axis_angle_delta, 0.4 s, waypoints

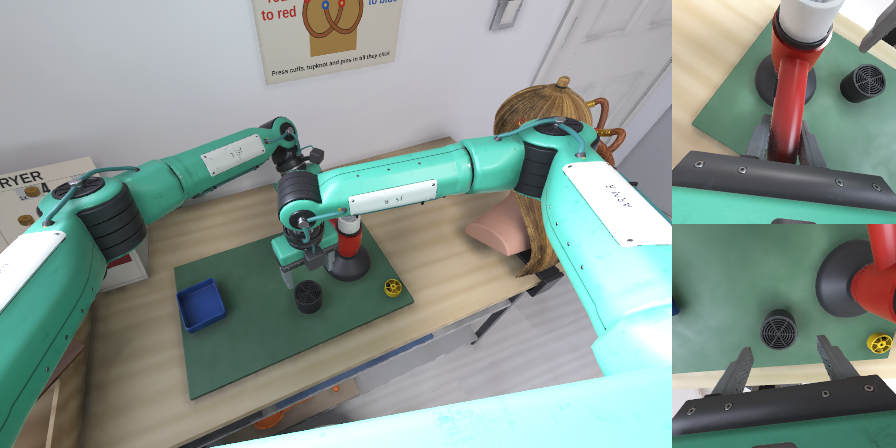R 472 -8 123, 0 0 -100, 35 -94 0, 78. L 638 -44 105, -46 -35 -82, -61 79 1, 31. Base. Head -9 49. Camera 133 -12 668, 64 -10 -76, -15 -99 0

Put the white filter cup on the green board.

right position: 2.5 -2.9 5.9; rotation: -0.01 0.00 -1.00 27.3; gripper: 6.4
left position: 0.0 0.0 0.0; gripper: 0.0
base: 0.0 0.0 0.0
